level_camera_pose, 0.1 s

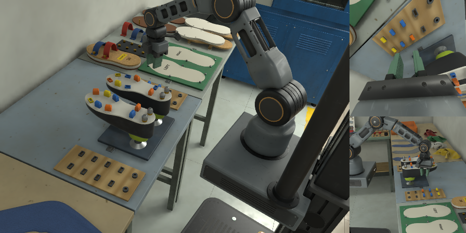R -13 669 1099, 1 100 -1, 68 -2 -74, 26. Base. Camera 830, 7 65 76, 99 -10 0
R497667525501600499568498426026 B500500500

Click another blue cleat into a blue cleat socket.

R502679531501600499586499449026
